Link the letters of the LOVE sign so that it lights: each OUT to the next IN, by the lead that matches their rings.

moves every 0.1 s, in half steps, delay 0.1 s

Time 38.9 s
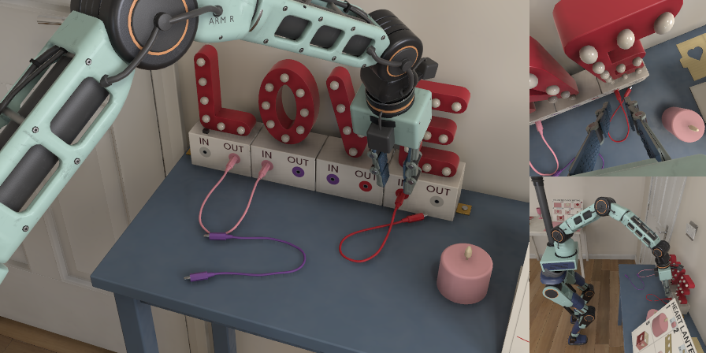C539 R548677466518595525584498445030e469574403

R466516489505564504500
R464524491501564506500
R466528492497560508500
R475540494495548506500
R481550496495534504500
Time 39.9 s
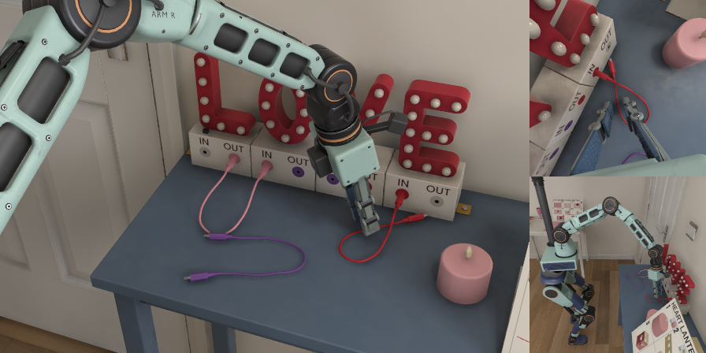C539 R538693463525596509534500406024e456580417

hold
hold
R502504501
R502508501
R500512500
R500512500501500498500
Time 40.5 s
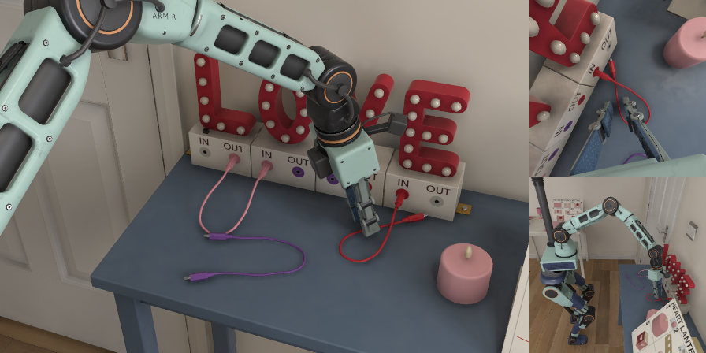C539 R538695464525596509535500406024e457581417

R500512500
R500512500
R500512500
R500500500
hold
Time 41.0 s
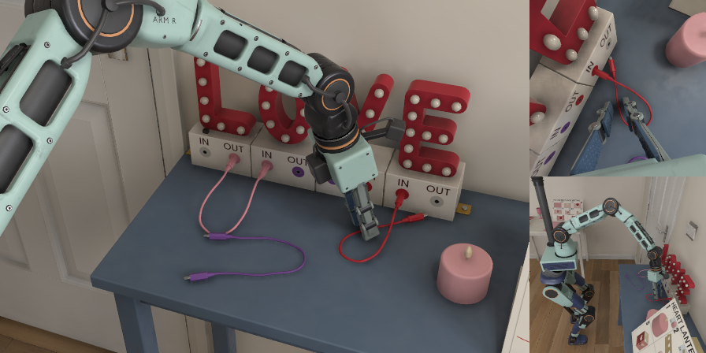C539 R538696464526596510535500406024e457582418

hold
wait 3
R500500500500500500476
hold
hold
hold
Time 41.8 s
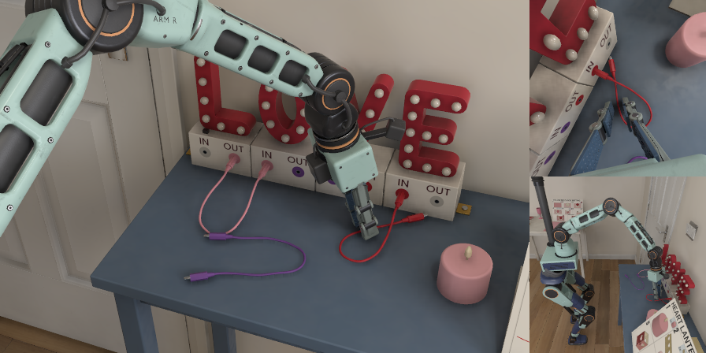C539 R538696464526596510535500406011e457582418

hold
hold
R500500497500498500500
R496498495500494500500
R493496490499490502500
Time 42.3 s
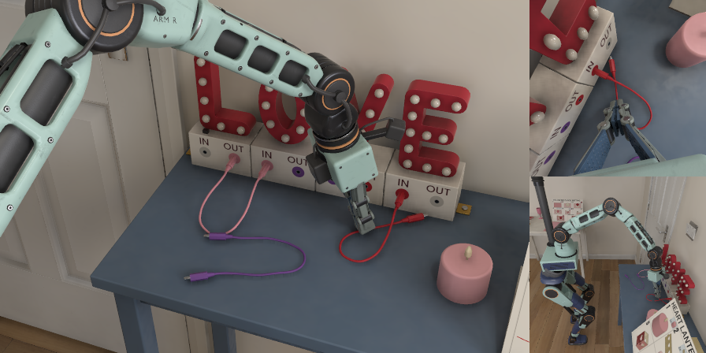C539 R538696463526596510536500407000e457581417

R486496485499482502500
R483498482500472500500
R481500478500462500500
R480498477500454500500
R478498476500446500500
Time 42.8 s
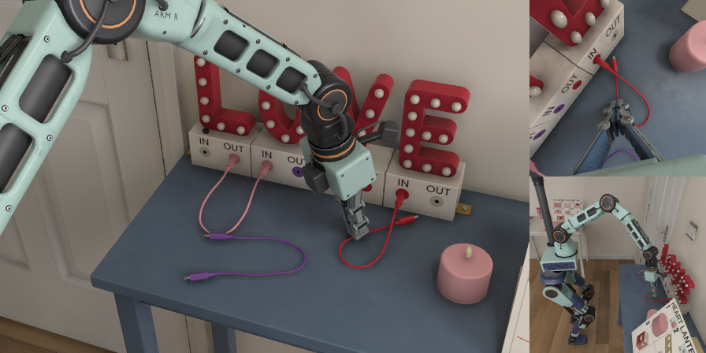C539 R534696459522596516558500418000e461573409

R476500475502440501500
R476500475500434503500
R478498476500432500500
R478498479500434500500
R480500480502440501500
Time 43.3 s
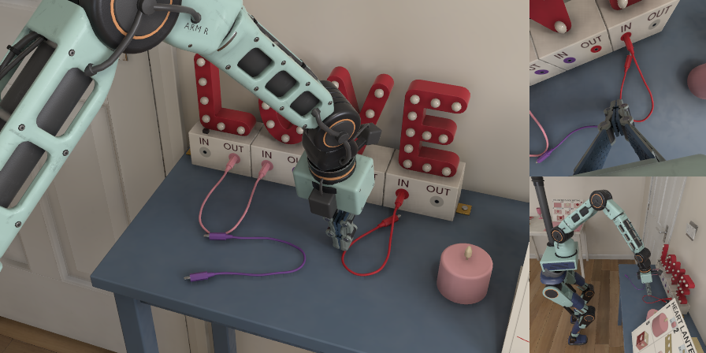C539 R527696452510596526593499464000e472567393

R484500481500450503500
R488500486499460502500
R492502494500478500500
R497502498500492500500
R500500500
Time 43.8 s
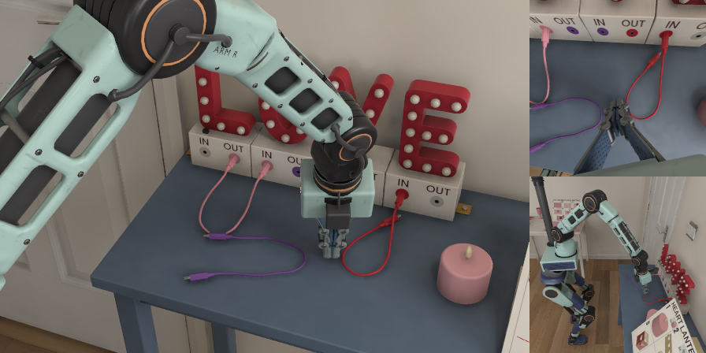C539 R524696449500596528600500499000e478567387

hold
R502498501500502500500
R505490504500510500500
R508482509500518500524
R515480516500526500500
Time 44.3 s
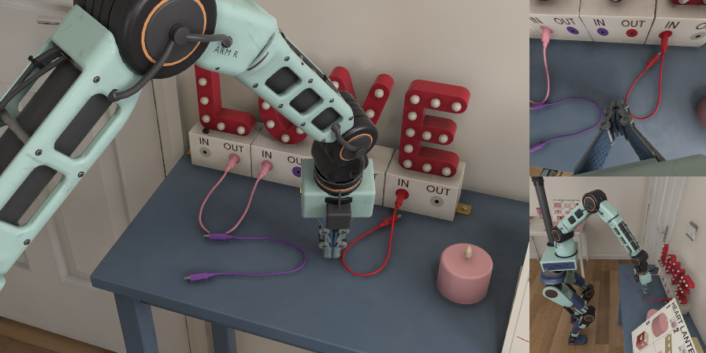C539 R525694449501596527600500494000e476566388

R526482522500532500500
R531488528500534500500
R533494530500534500500
R528502526500534500500
R526506522500534500500
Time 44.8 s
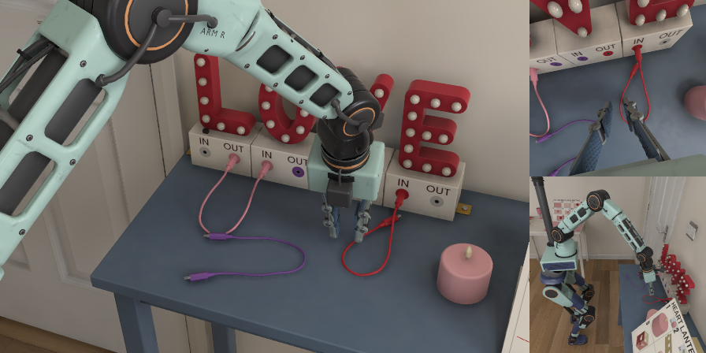C539 R532691456509596526594501465024e472569396

R521514516500534500500
R516516512501536498500
R510518507501532498500
R505516504498526499500
R503514500498520499500
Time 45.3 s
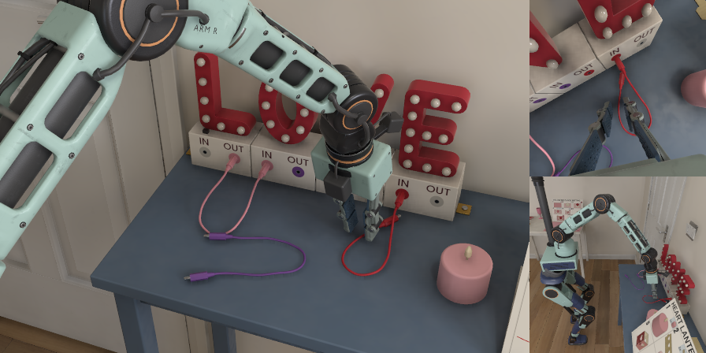C539 R537695459516596522579501438024e469574404

R500508500500514500500
R496504499
R489502502
R479500504
R474500505
